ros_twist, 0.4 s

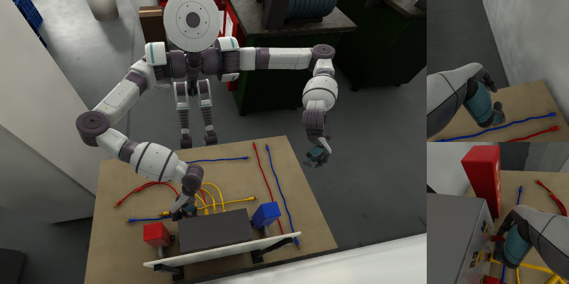R 836 -144 67, 50 28 -82, -9 -93 -37, 1, tips 22 42 132, 27 71 135, 9 56 78. L 730 474 202, 49 -36 -80, 0 -91 41, 16, tips 24 -32 134, 25 -84 135, 9 -55 93. Base. Camera 1073 -98 1069, -54 13 -83, 19 98 3

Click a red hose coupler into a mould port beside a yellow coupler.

right_twist: {linear: {x: -0.023, y: -0.001, z: -0.002}, angular: {x: 0.00, y: 0.00, z: 0.00}}
right_gripper: {position: 0.000}
right_thumb: {thumb_x: -0.003, thumb_y: -0.001, thumb_z: -0.001}
right_index: {index_x: 0.000, index_y: 0.000, index_z: 0.000}
right_middle: {middle_x: 0.000, middle_y: 0.000, middle_z: 0.000}
left_twist: {linear: {x: 0.000, y: 0.000, z: 0.000}, angular: {x: 0.00, y: 0.00, z: 0.00}}
left_gripper: {position: 0.017}
left_thumb: {thumb_x: 0.000, thumb_y: 0.000, thumb_z: 0.000}
left_index: {index_x: 0.000, index_y: 0.000, index_z: 0.000}
left_middle: {middle_x: 0.000, middle_y: 0.000, middle_z: 0.000}
cmd_vel: {linear: {x: 0.001, y: 0.000}, angular: {z: 0.001}}
